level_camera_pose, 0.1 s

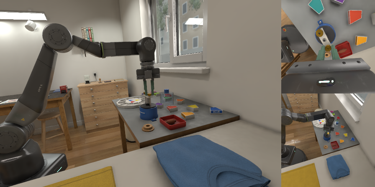R 33 141 665, 0 100 0, 100 0 -3, 21. Camera 280, -2 21 98, 100 8 0
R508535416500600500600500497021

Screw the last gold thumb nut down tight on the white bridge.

R508535416500600500598500482000
